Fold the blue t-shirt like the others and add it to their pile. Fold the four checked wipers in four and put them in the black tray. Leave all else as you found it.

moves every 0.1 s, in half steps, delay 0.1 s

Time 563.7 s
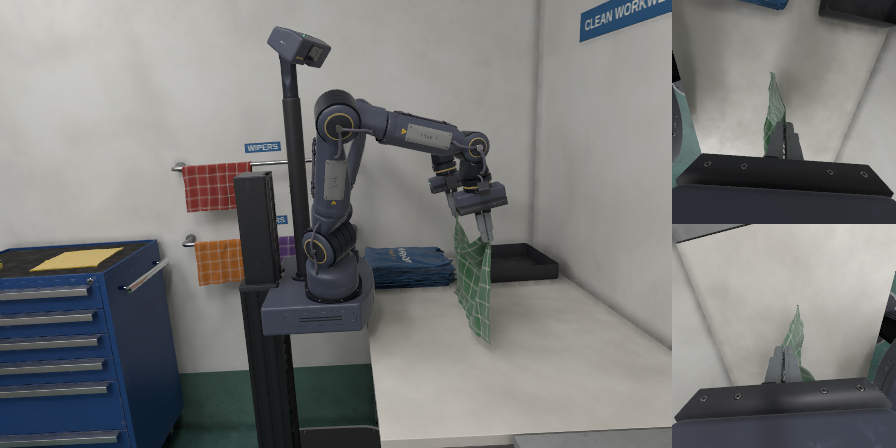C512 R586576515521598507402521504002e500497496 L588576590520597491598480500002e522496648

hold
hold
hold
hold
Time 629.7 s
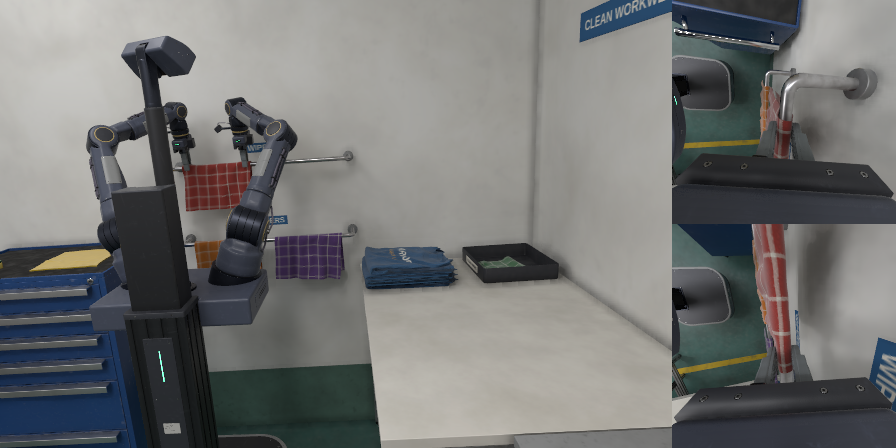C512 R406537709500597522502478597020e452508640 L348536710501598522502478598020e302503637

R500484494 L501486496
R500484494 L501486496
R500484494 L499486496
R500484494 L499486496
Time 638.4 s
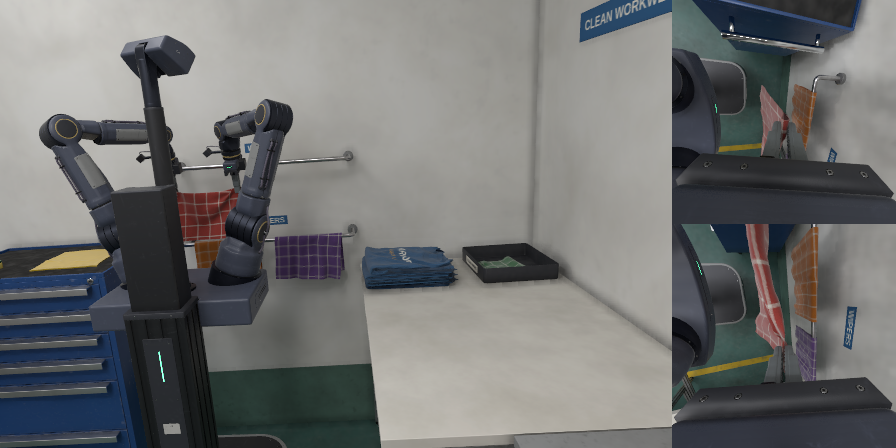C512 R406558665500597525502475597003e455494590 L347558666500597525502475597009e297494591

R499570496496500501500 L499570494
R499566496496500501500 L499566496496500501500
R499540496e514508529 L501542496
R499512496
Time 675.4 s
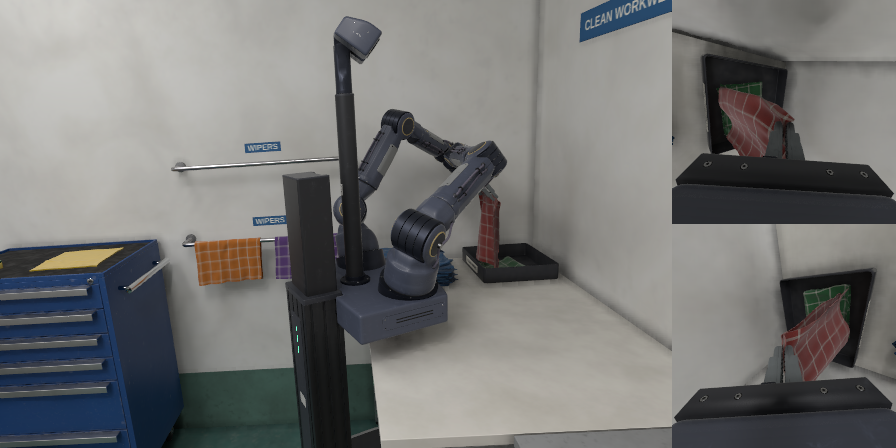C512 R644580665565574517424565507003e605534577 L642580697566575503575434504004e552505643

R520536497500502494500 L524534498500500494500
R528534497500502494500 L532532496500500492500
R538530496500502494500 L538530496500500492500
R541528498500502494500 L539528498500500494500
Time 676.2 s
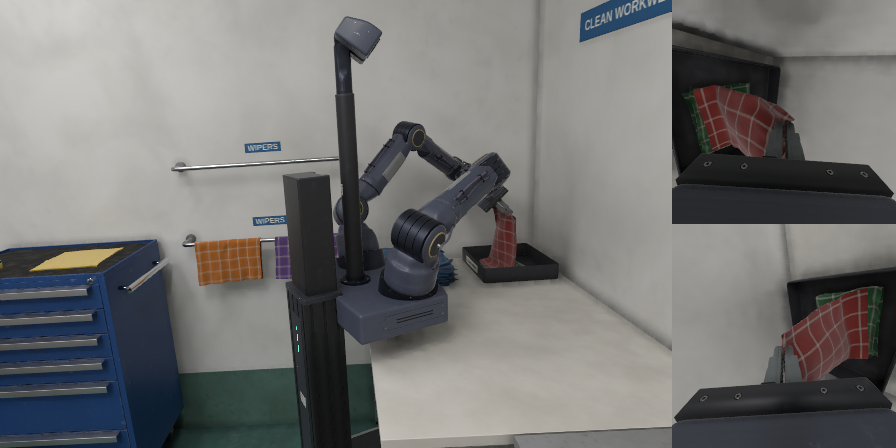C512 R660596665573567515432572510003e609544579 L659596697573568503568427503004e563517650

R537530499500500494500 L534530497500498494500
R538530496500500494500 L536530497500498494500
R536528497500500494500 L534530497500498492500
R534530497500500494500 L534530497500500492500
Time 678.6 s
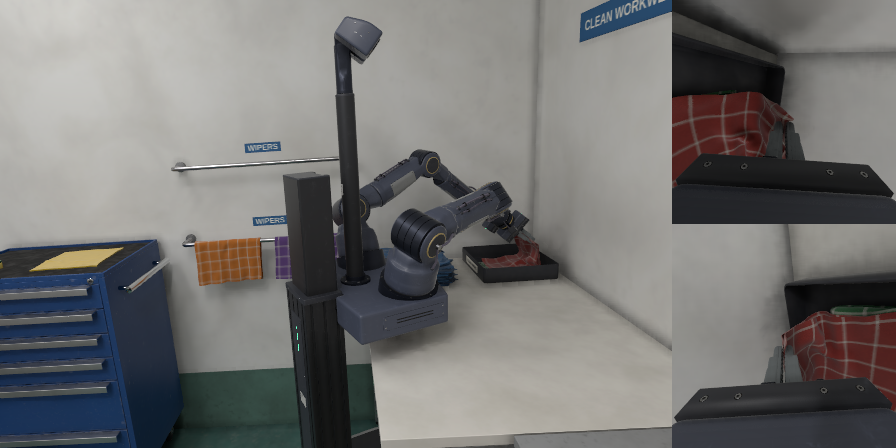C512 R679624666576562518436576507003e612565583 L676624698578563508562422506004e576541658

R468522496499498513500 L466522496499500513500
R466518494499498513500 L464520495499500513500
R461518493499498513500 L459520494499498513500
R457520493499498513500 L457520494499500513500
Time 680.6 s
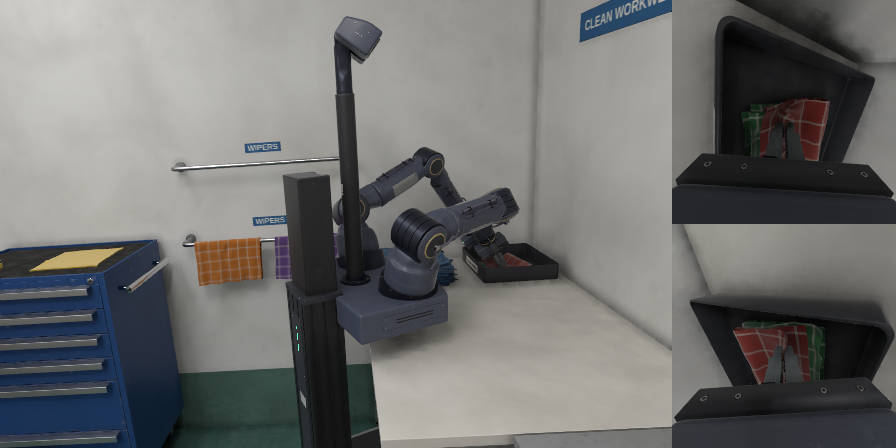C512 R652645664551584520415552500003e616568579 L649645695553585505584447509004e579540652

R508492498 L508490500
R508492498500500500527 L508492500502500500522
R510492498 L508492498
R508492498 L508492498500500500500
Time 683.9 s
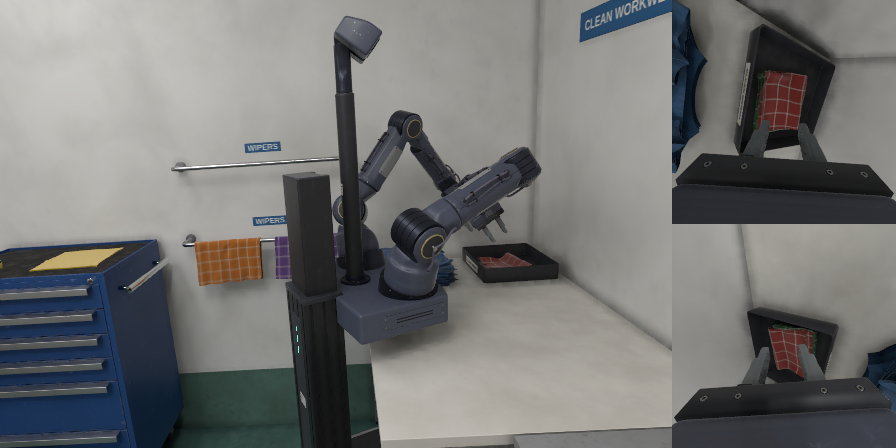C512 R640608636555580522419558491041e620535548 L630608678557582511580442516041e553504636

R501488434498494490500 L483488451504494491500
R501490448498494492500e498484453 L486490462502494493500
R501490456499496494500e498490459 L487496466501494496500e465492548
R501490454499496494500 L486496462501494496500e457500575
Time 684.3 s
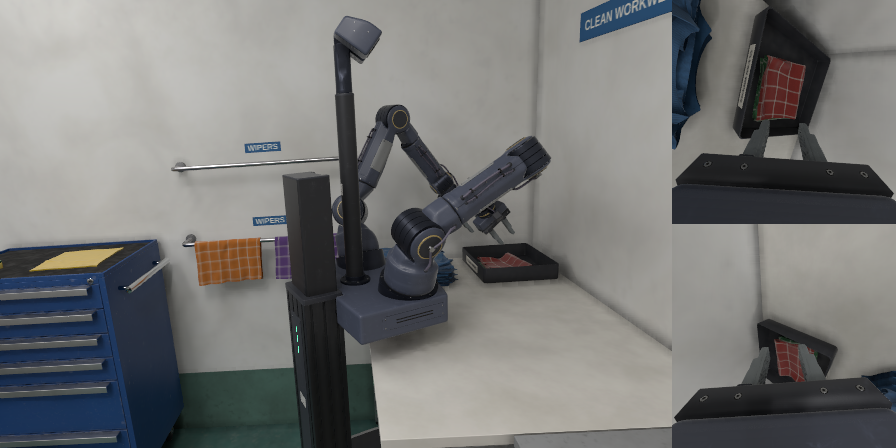C512 R640606623559577524424563486041e619530538 L628606668561578516575437519041e544500642

R501488440498494490500 L482488455502494491500
R501484425497492488503 L481482443503492489503
R501484415499492488500 L483478434503490487500
R501484415499492488500e470472425 L483482432503492489500
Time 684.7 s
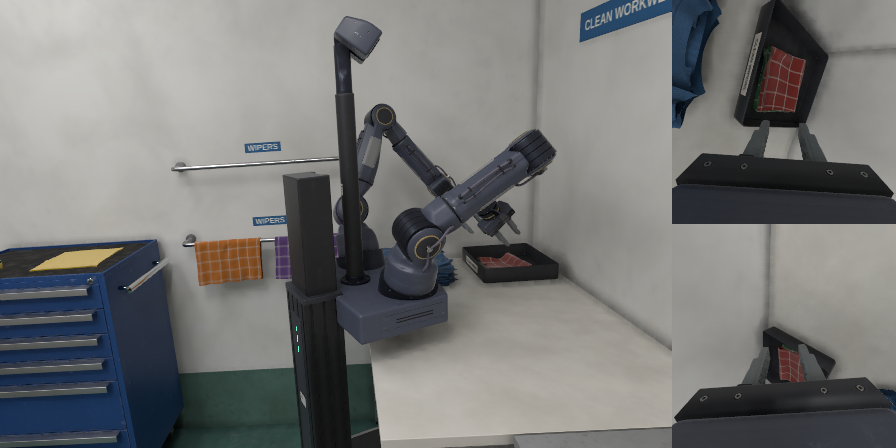C512 R641603610563573526429568482043e614523524 L624604658564574521570432522041e536500652

R504484418497492488500 L481484435503492489500
R504484418497492488500 L479484435503490489504
R501484417499492488500 L478484438503490489500
R501486425499492488500 L481486443504492491500
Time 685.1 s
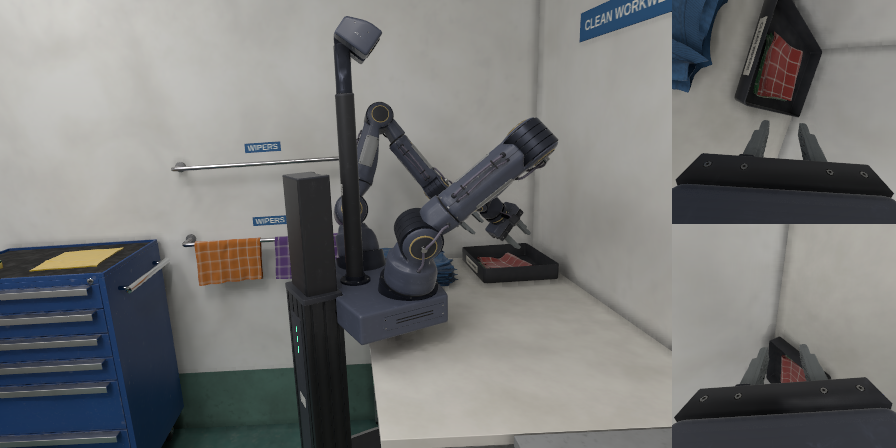C512 R642601594568568529436573477044e608518512 L621601646568568527563427524041e536499649

R499492457 L489492466502496493500
hold
hold
hold
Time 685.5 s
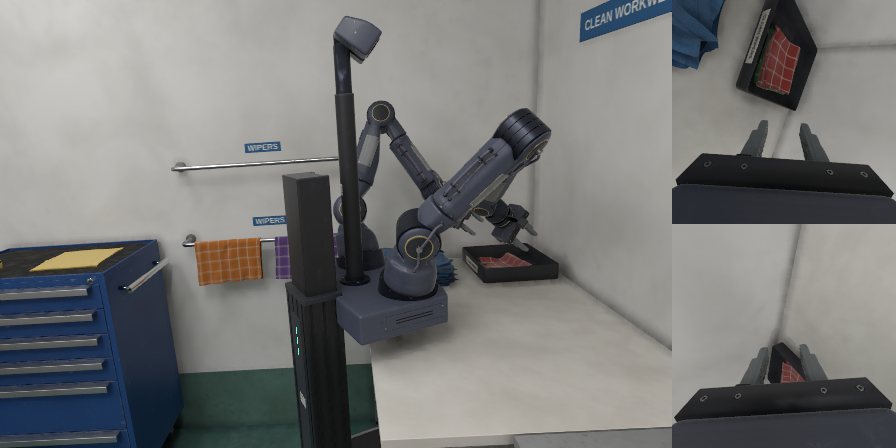C512 R642599584570564531441576475044e600514503 L619599637571564531559423525045e538499646

hold
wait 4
L496500501
R498498500
hold
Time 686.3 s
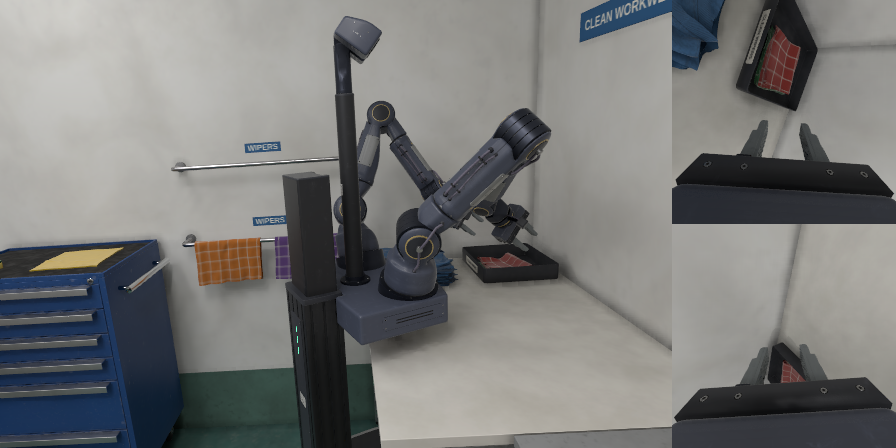C512 R642599584570565531441576475044e601514504 L619599638571564530559423525045e538499646

hold
B500500501
B499502506
B496505513
B494507522
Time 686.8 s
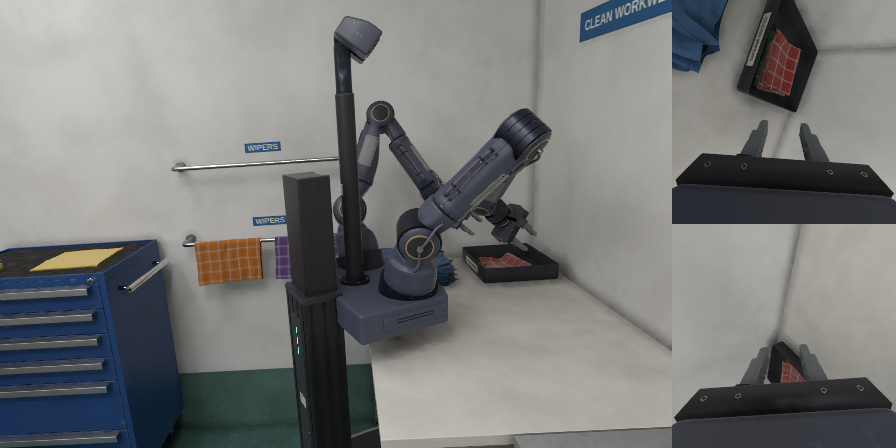C512 R641599587569565532441576474044e601514506 L617599640570564532558423526045e536499647

B491510532
B489513540
B487516547
B485518555
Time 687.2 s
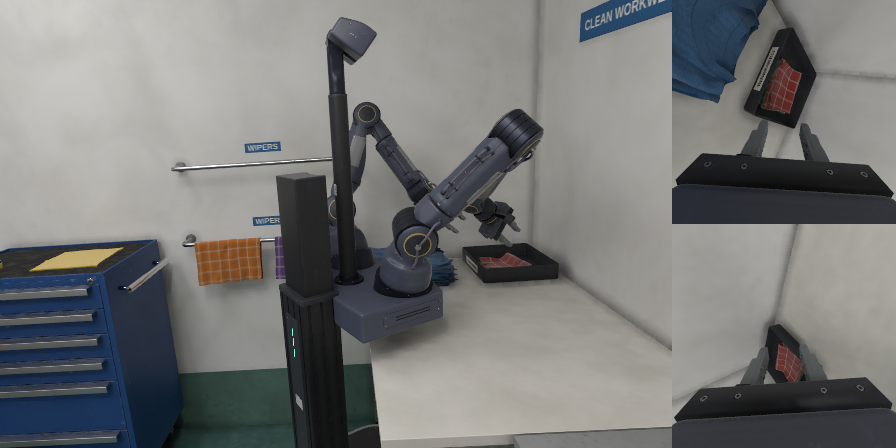C512 R632599604565565540444576467044e601514519 L601599655566564540555423533045e520499652

B483519561
B481521567
B479523573
R496498501 B478524578
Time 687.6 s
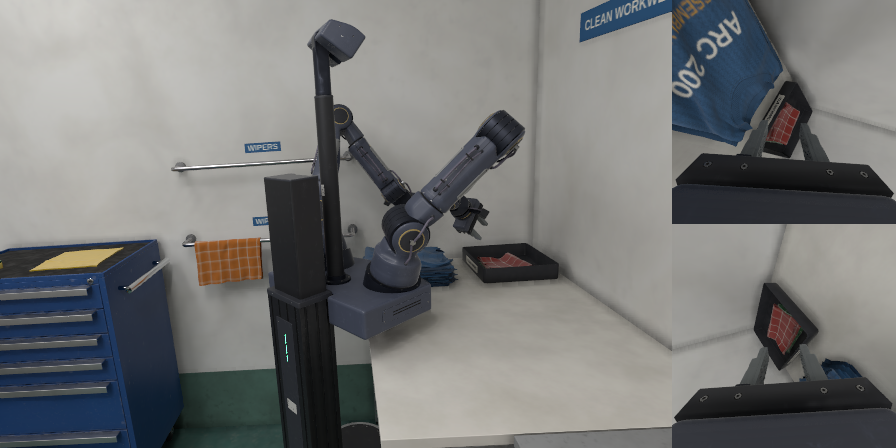C512 R612599632556565552452576457044e598514543 L572599675557564552547423543045e493499657

R496498501500500498500 L496498501 B478524578
B477525580
B476526583
B476526582
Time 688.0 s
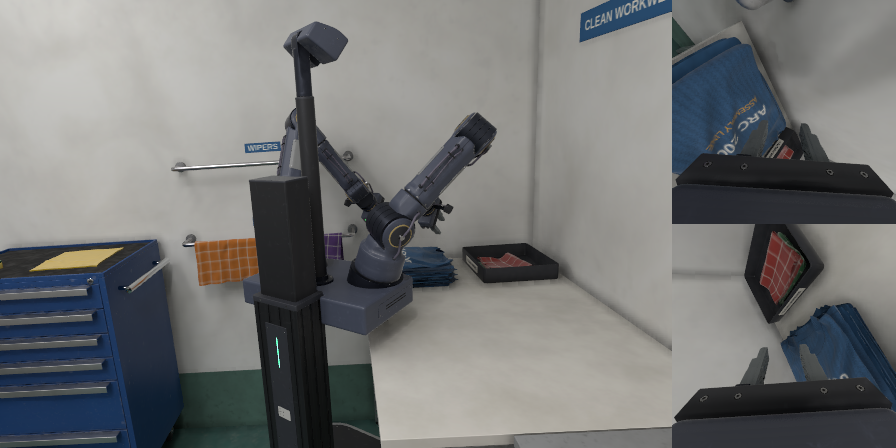C512 R585599656544564562463576448044e592514563 L537599690545564563537423552045e468499656

B476526581
B477525580
B478524577
B480523573
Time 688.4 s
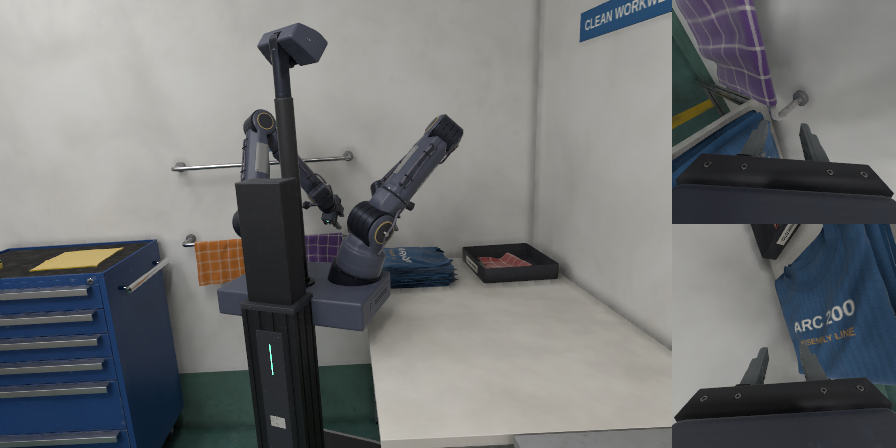C512 R543599678526564572478577439044e573514593 L488599698526564572522423560045e427499645

B481521567
B483519561
B485517554
B487515547
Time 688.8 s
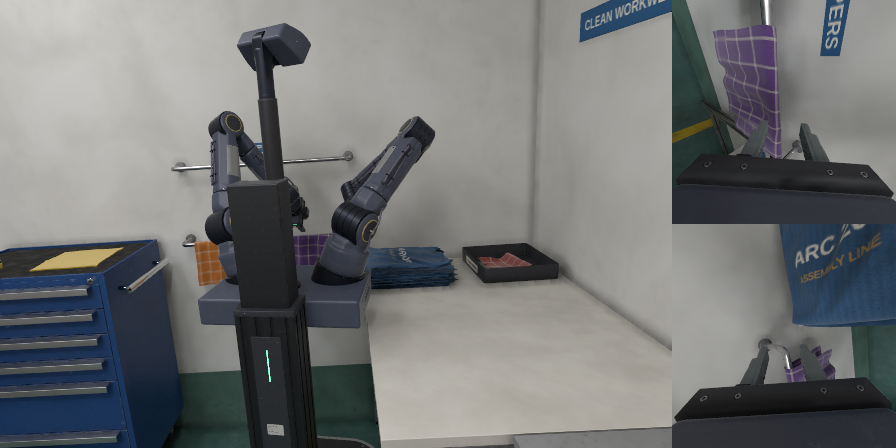C512 R515599686513564575489577437044e561514605 L457599696514564576511423563045e409499635

B489513540
B491511533
B494508523
B496505514
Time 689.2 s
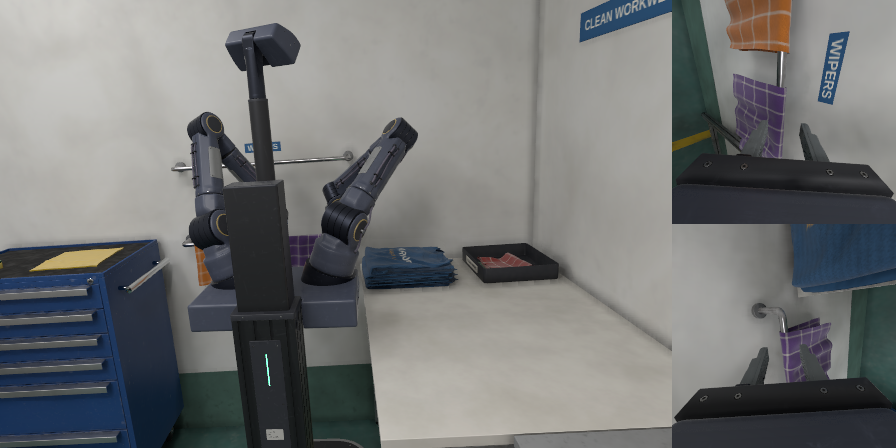C512 R495599688505564576496577436044e548514615 L436599691505564577504423564045e393499623

hold
hold
hold
hold
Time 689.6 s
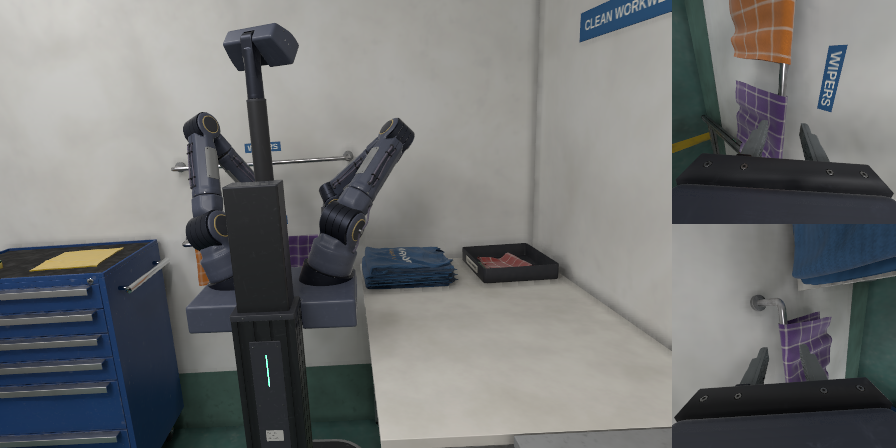C512 R494599688504564576497577436044e547514616 L435599691504564577503423564045e392499622

hold
R498508507502500500500 L498506509492500500500
R498518517504498499500 L499514521484498500500
R500522523504498499500 L499518527480498501500
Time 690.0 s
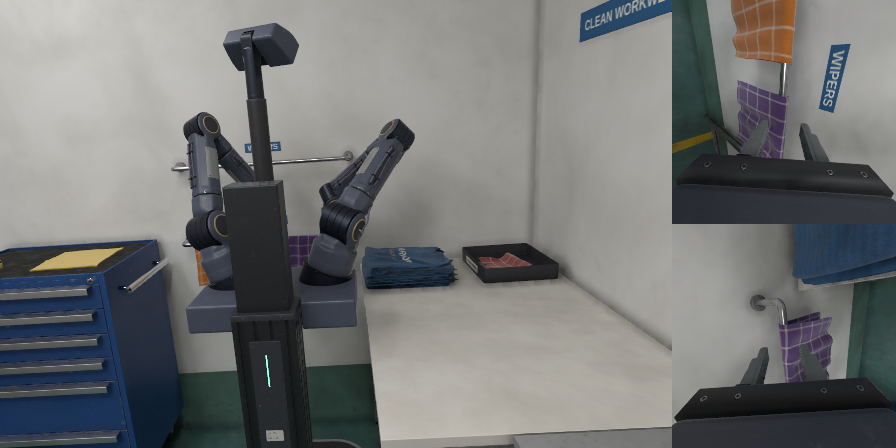C512 R493601690503563577497577437044e548517619 L435601693503569573503427568045e392499623

R500520523504498501500 L498518525480498501500
R497520521506498500500 L498516523480498501500
R499522521 L498516523480498501500
R499522521506498499500 L500514525480500501500
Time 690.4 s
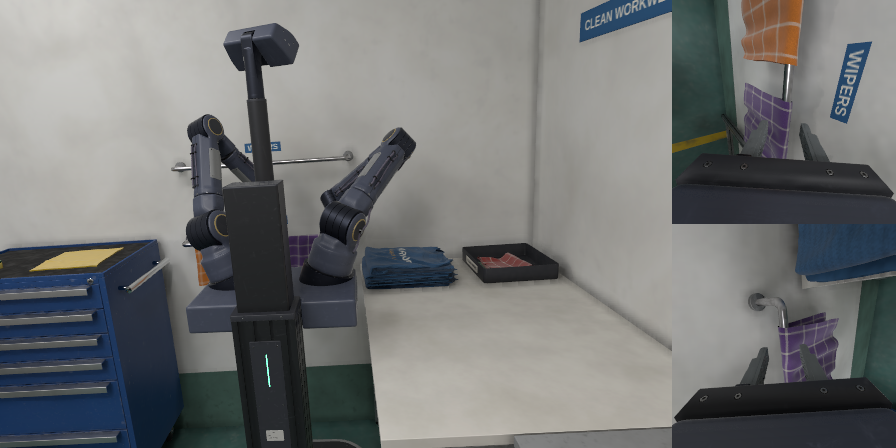C512 R493606695502561579498579439044e550523625 L435605699502579561502439579045e394501627

R497520521 L500516525479500499500
R499522519504498501500 L498516523479498499500
R499520519506498500500 L497516521482498501500
R499510513 L499508511488500501500
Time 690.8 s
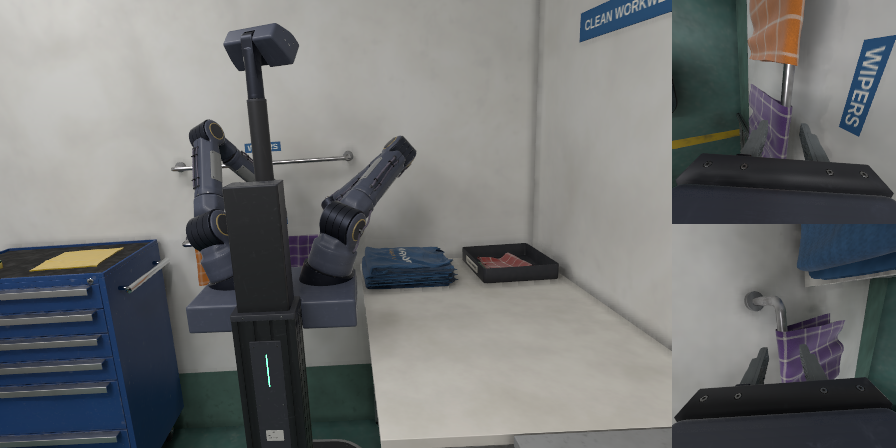C512 R493610700501558581499581442044e551528629 L434608704501587550501450587045e392505632

R499502502
hold
L500498498
R500500500 L500500500
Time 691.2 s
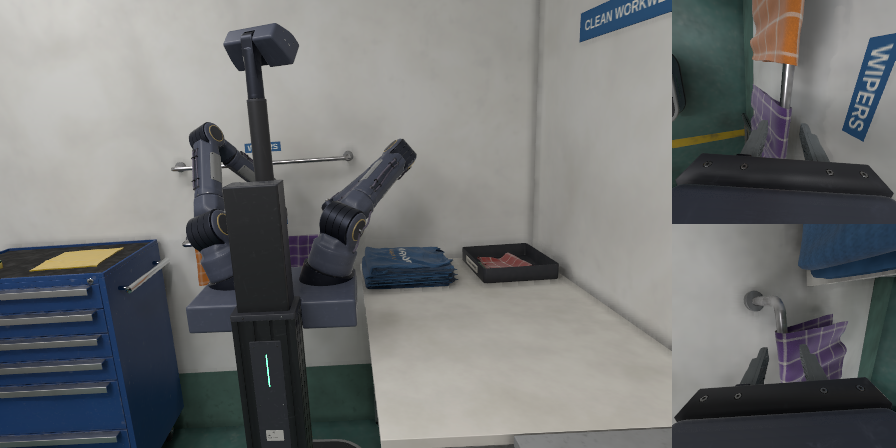C512 R493611701501557582499582443044e551531631 L435609705501588547502453588045e391507635

R500506508 L499510504498500500500
R500512516 L500520508494500500500
R499514521 L499526511490500501500
R499514521 L499524513492500500500
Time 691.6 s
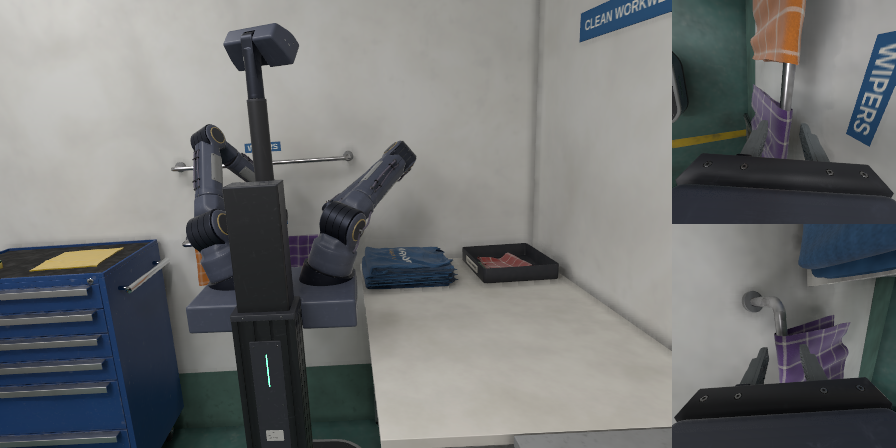C512 R493614704501557582499582443044e551533633 L435612707501590543502457590045e391510638

R499514521500502500500 L501524510492500500500
R501514520 L501522510492500500500
R501508512
L500502500
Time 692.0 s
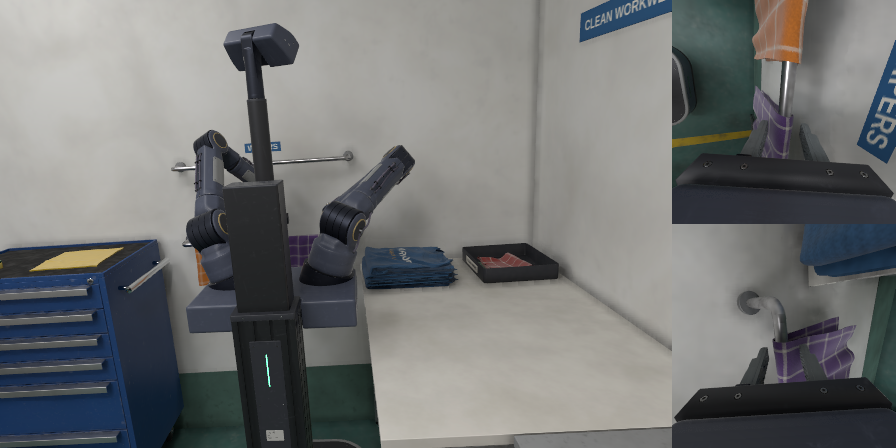C512 R494617709502557582499582443044e550536636 L435617709501593538502462593045e391514643

L499498496
hold
hold
hold
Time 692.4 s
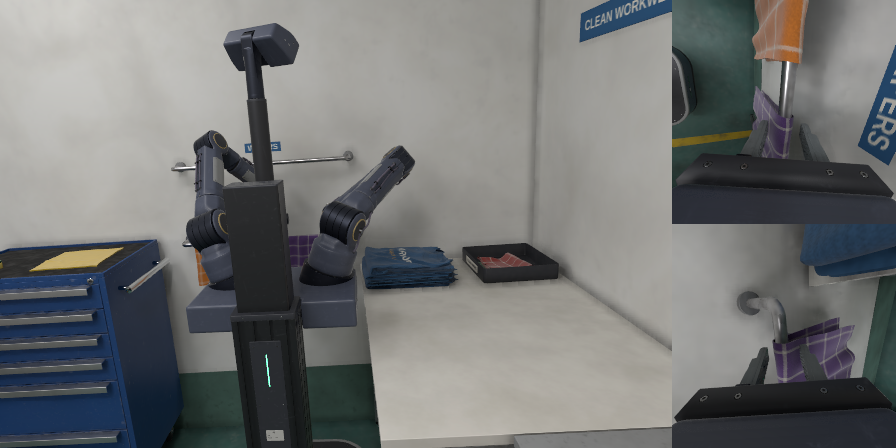C512 R494617709502557582499582443044e550536636 L435617709501592538502462592045e391514643

hold
R498498499500500500492 L500498498500500500491
hold
hold
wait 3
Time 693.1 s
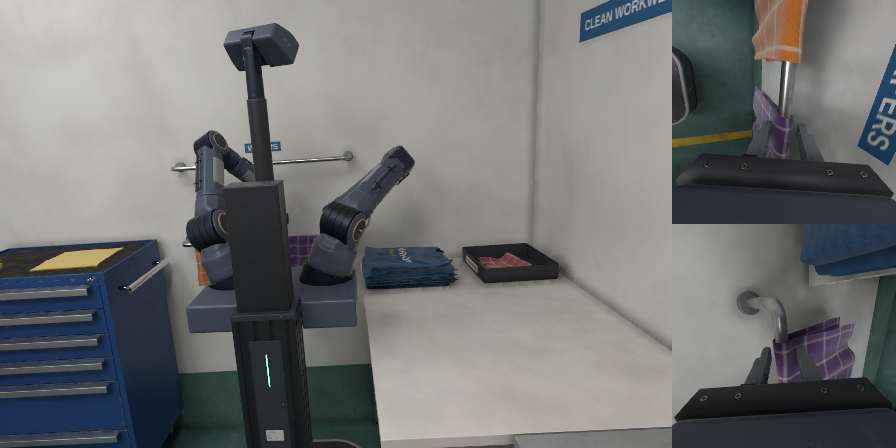C512 R493617709502558582499582443036e550536636 L435617709501592538502462592036e391514643

R500498498500500500492 L500498498500500500492
hold
hold
hold
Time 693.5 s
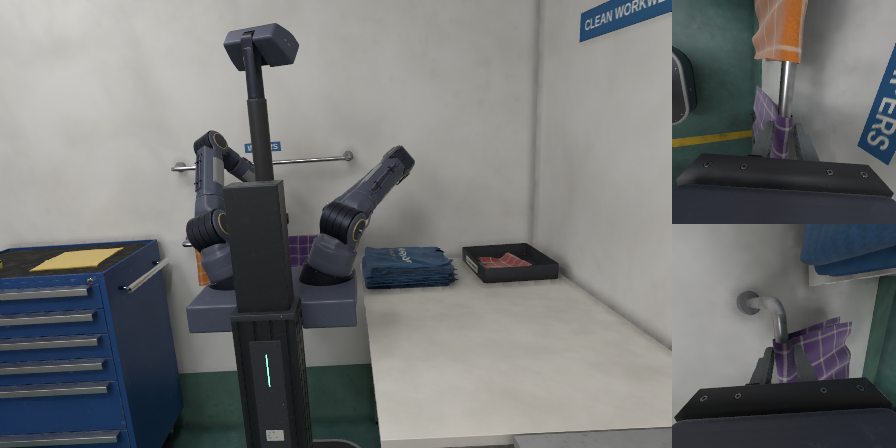C512 R493617709502558582498582442028e550536636 L435617709501593538502462592028e391514643

R499498496500500500492 L500500498500500500492
hold
hold
R500502498
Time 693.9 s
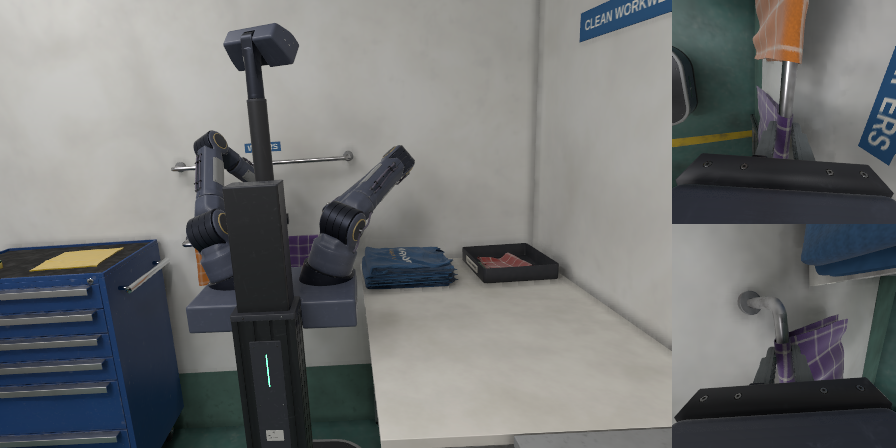C512 R493616709502557582499582443021e550536636 L435617709500593538502462593021e392514643

R500502498500500500490 L500498498500500500490
R500502498500500500490 L500498500500500500490
R500502498500500500490 L500498500500500500490
hold
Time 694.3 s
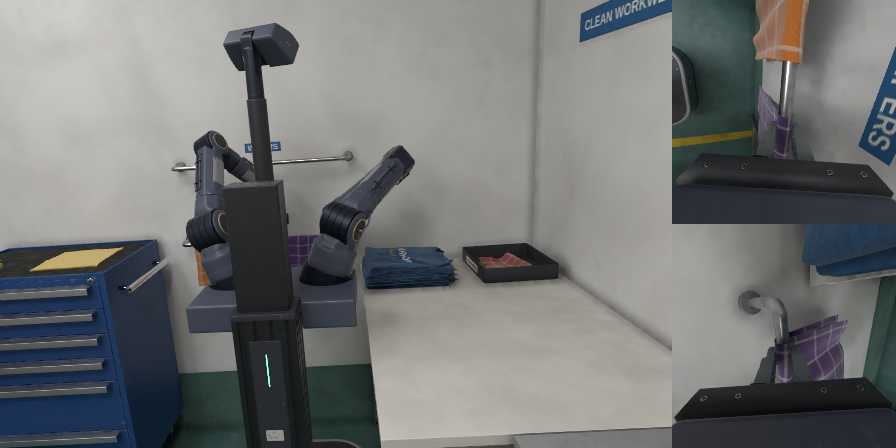C512 R493616709502557582499582443020e550536636 L435617709500593537502463593020e391514643

hold
hold
hold
hold
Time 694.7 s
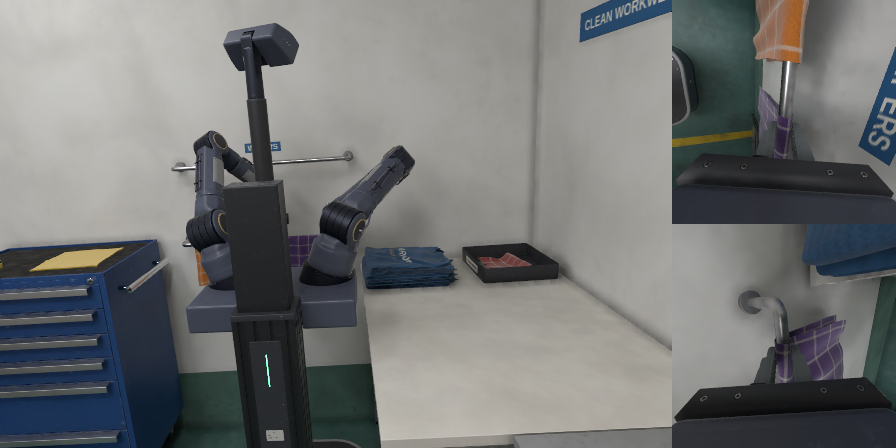C512 R493616709502557582499582443020e550536636 L435617709500593537502463593020e391514643

hold
hold
hold
hold
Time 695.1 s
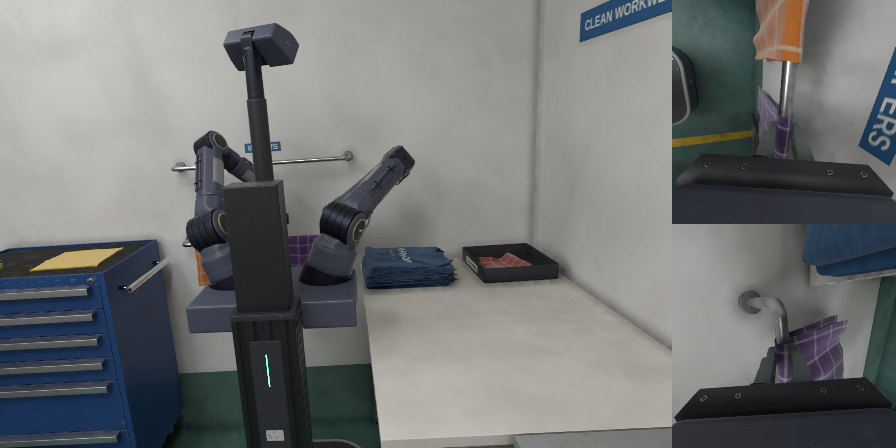C512 R493616709502557582499582443020e550536636 L435617709500593537502463593020e391514643

hold
R499500496 L500496498
R499498494 L500494498
R500498492 L500492498
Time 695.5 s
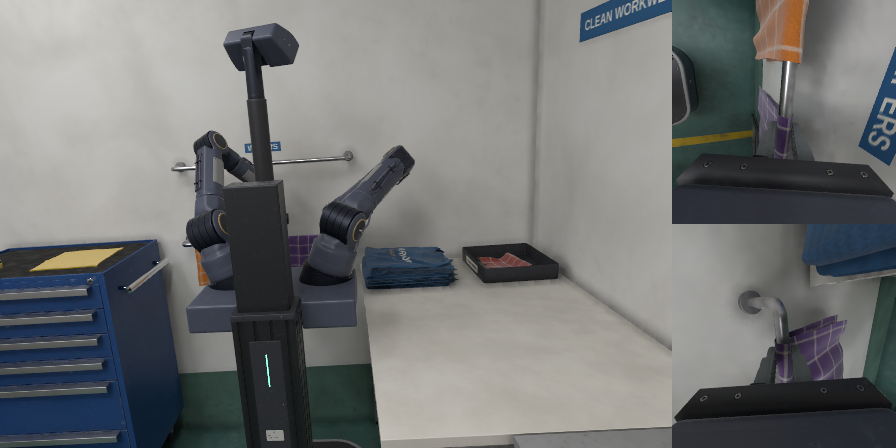C512 R493616709502557582499582443020e550536636 L435617709500593537502463593020e391514643

R499496490 L499490496
R499496488 L499488496
R499494488 L499488496
R498494486 L499486494
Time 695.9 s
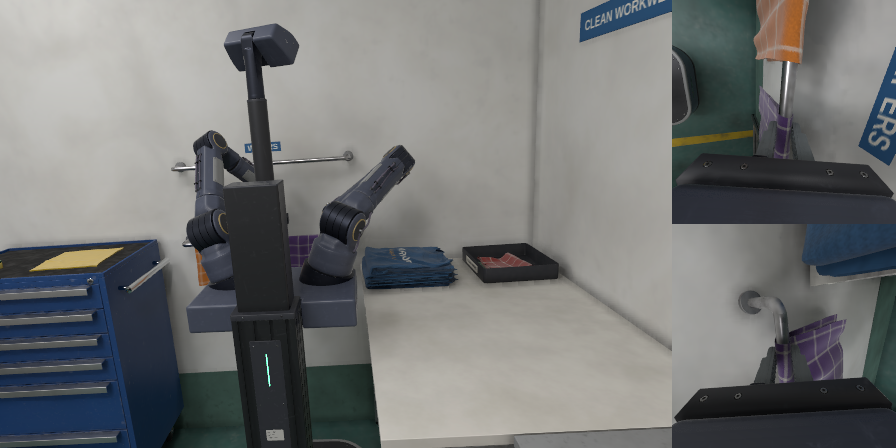C512 R493616708502557582499582443020e550536635 L435617709500593537502463593020e391513642

R498492486 L499484494
R498492484 L499484494
R498492484 L499484494502500500500
R498492484 L499484494
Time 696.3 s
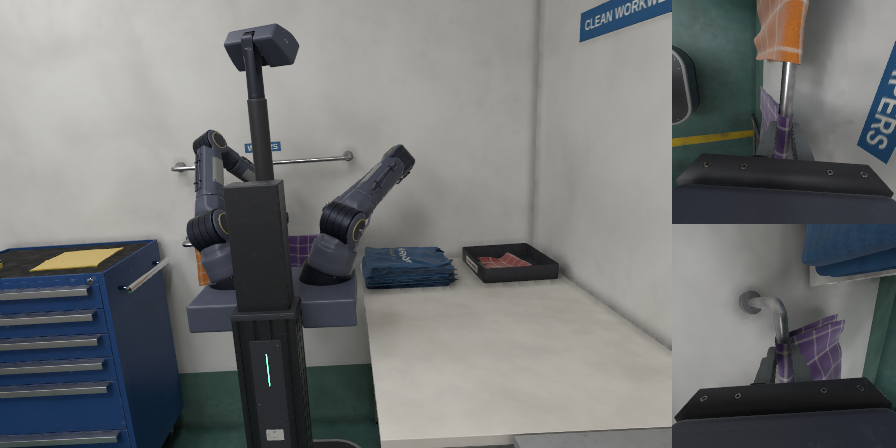C512 R493615708502557582499582443020e550535635 L435616708501593537502463593020e391513642

R498492484 L500486494
R499496490498500500491 L500492498500500500491
R500502502498500500494 L499506502500500500495
R500496498500500500494 L497500497500500500495
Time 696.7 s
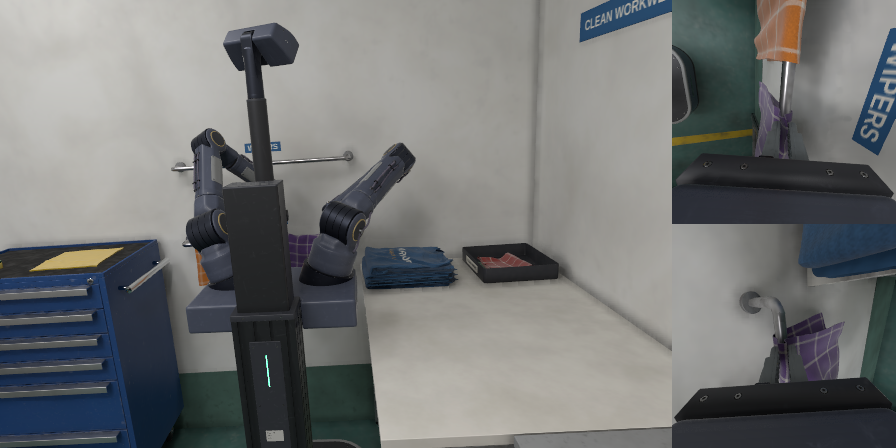C512 R493614705502558582499582442012e550534634 L435613708501593538502462592006e390512641

R499496494500500500494 L497498497
R499496494500500500495 L497502495
R499496494 L498500492
R499494494 L498500490
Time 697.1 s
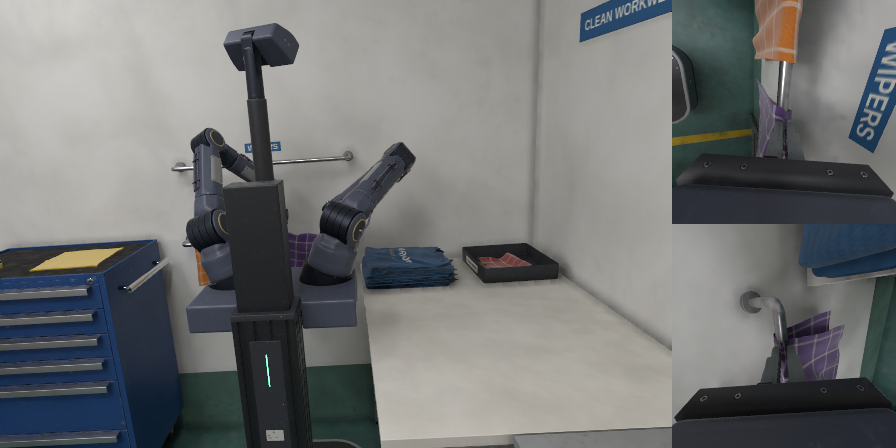C512 R493614705502558582498582442009e551534633 L435612708501592538502462592004e390511640

R500494494 L498498490
R500494494 L498498492
R499496494 L498498492
hold
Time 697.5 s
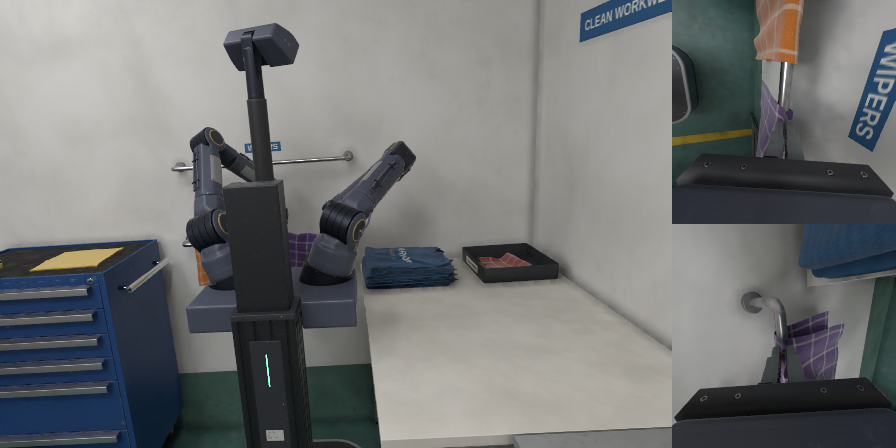C512 R493613704502558582498582442008e551533633 L435611707501592538502462592003e390511639

hold
R500498498
hold
hold
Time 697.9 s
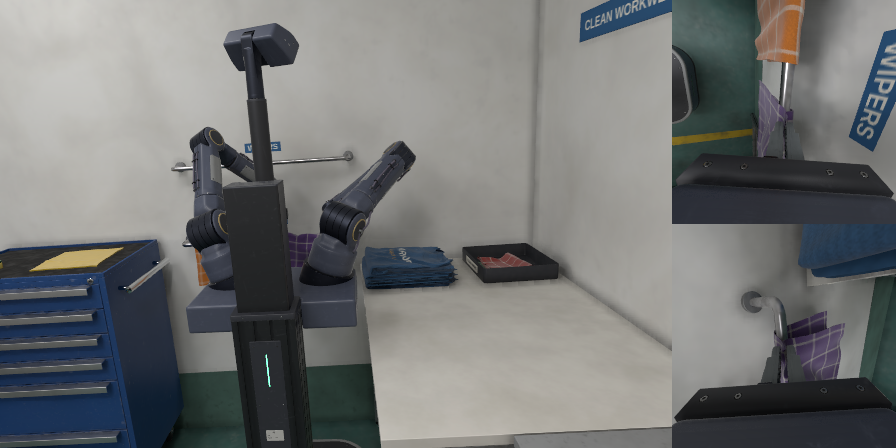C512 R493613704502558582498582442008e551532632 L435611707501592538502462592003e390511639

hold
hold
hold
hold
hold
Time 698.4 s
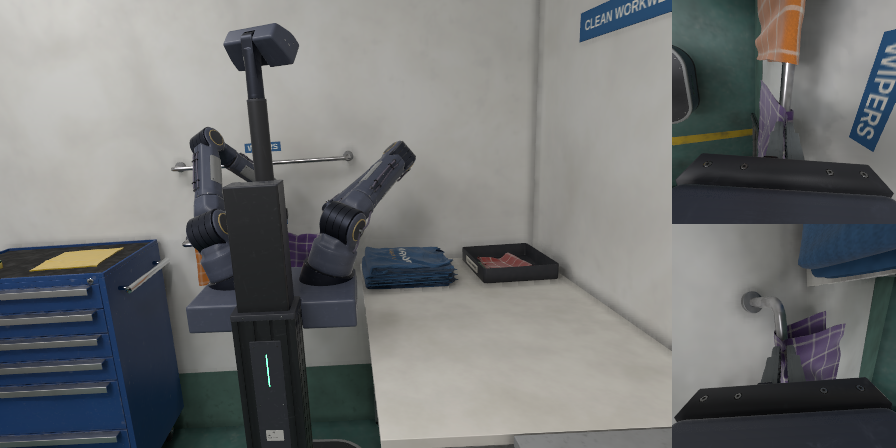C512 R493613704502558582498582442008e551532632 L435611707501593538502462592003e390511639

hold
hold
R499490494496500499500 L498492492
R499480488491500498500 L498484484502500500500
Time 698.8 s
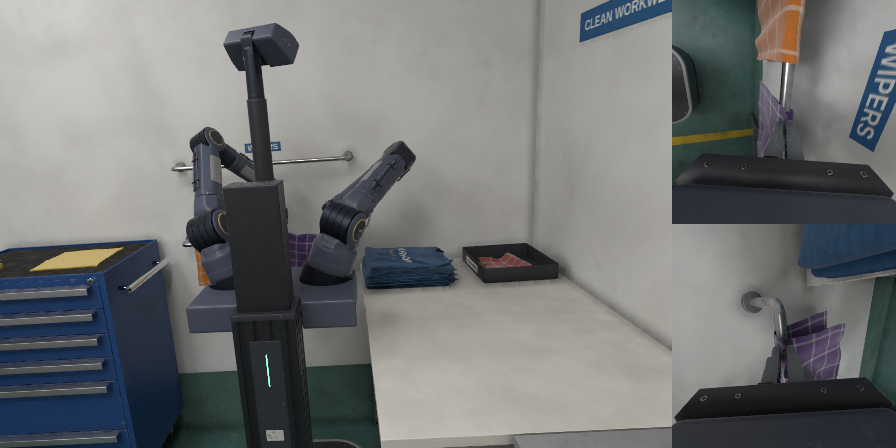C512 R493613704502558582498582442008e551532632 L435611707501593538502462593003e390511639

R498474486489500499500 L499480482504500501500
R498474486488500501500 L499480482504500501500
R498474486488500501500 L497480482
R498476486490500501500 L497480482502500500500
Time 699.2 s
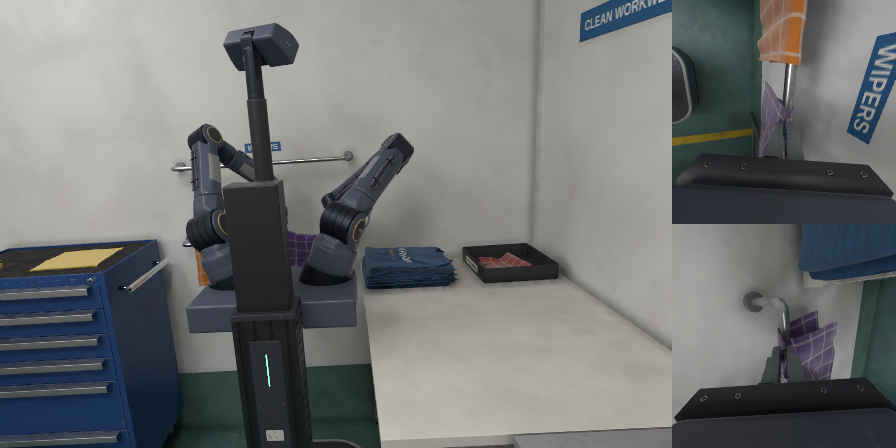C512 R493608701502565576499576435008e548523626 L435607703501592540502460592003e389507635

R498476486490500501500 L499480482504500499500
R498474486487500499500 L499480480
R498470476485500500500 L499472471
R497464466484500500500 L499466463498500500500
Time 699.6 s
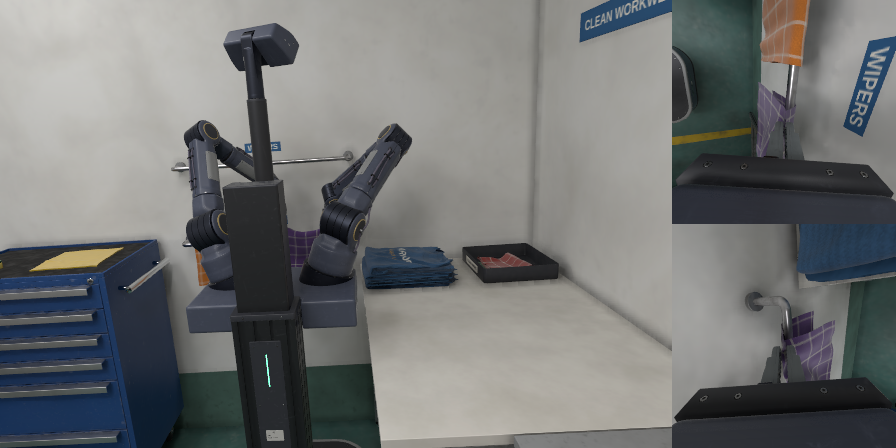C512 R493604699502570571499571430008e546517622 L434604700501591542502458591003e388505631

R500460459482500501500 L498460459496500501500
R498460459482500501500 L498462459
R498462459480500501500 L500462459496500501500
R498464459480500501500 L500464459496500499500
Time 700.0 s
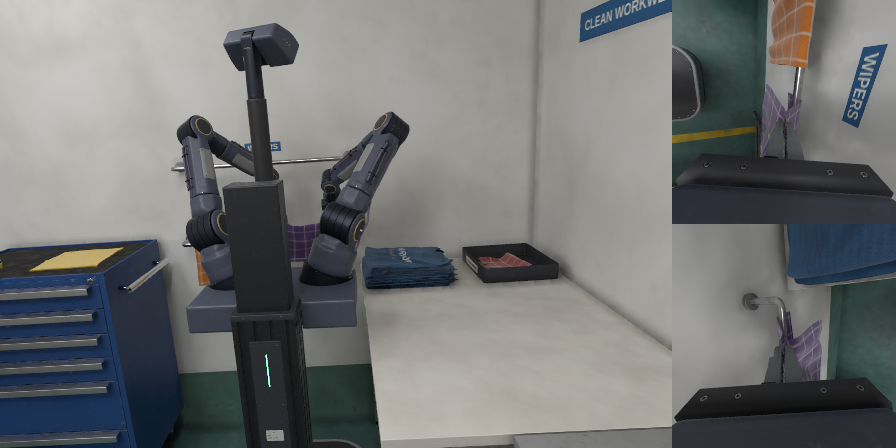C512 R493595690502580560499560420003e542507609 L434595691500592540502460592003e384500622

R499466457480500501500 L498464459494500500500
R499464455480500501500 L497464455494500500500
R499464455481500499500 L499464455492500500500
R499464455481500499500 L499464457490500501500
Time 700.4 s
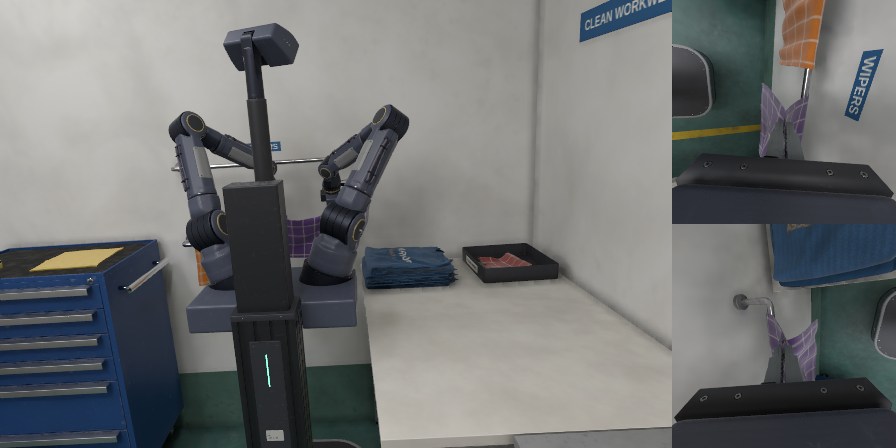C512 R493587681501588548498548412003e541502600 L434588682501593536502464593003e381497614

R497464455480500501500 L499464457490500501500
R497466455480500501500 L499466455490500501500
R499466455480500501500e496494476 L499466455488500501500
R501468454480500501500e496494476 L499466455488500501500
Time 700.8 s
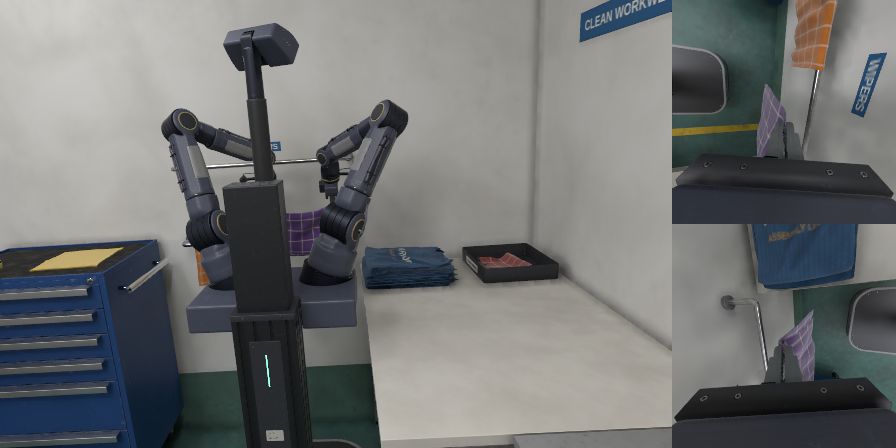C512 R492581673501593536499536407003e539500595 L434581674500595530502470595003e379495609

R500466452480502501500e492492477 L498464453488500501500
R497468455481500499500 L499468455490500501500
R499480471 L499480471494500500500
R499494490
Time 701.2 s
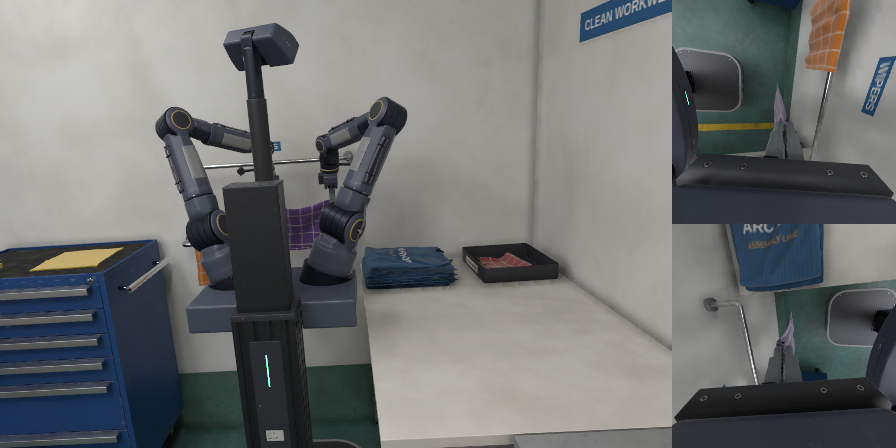C512 R492573663501598522499522402003e537498588 L434573664500598521502479598003e376494602

hold
hold
hold
hold
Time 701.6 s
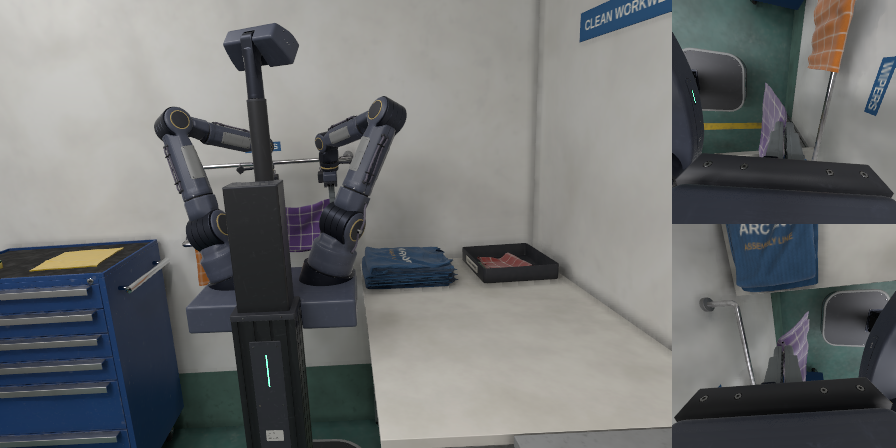C512 R492573663501598521499521402003e537498589 L434573664500598521502479598003e377494603

hold
hold
hold
hold
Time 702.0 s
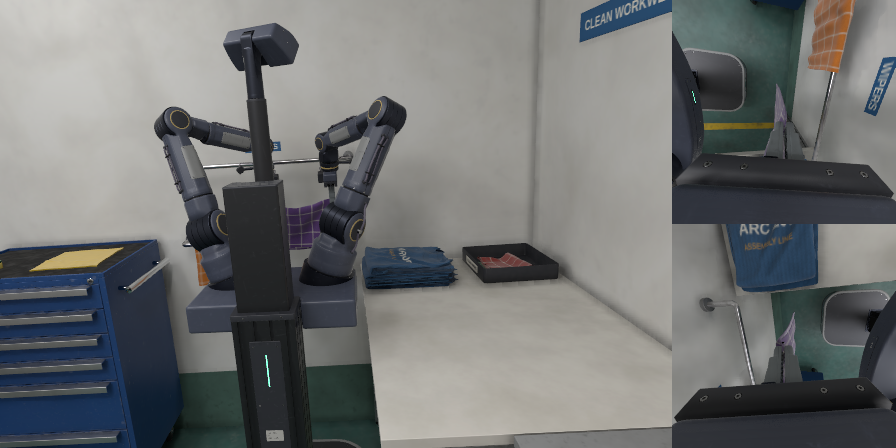C512 R492573662501598521499521402003e537498589 L434573664500598521502479598003e377494602

hold
hold
hold
hold
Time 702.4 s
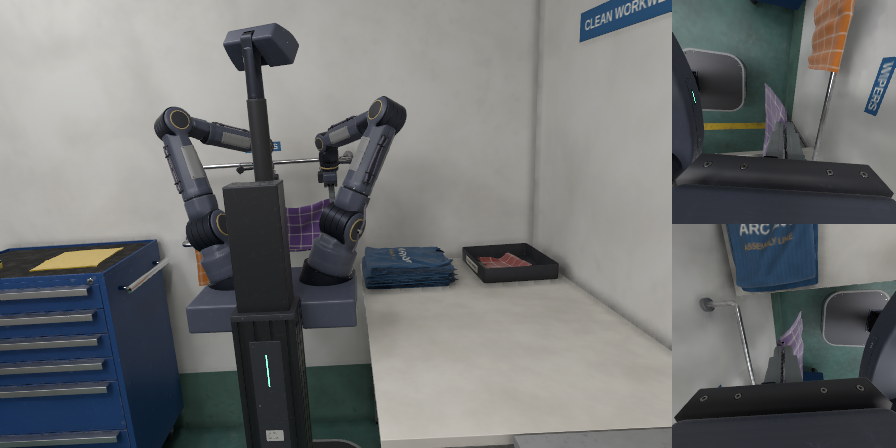C512 R492573662501598521499521402003e537498589 L434573664500598521502479598003e377494602

hold
hold
hold
hold
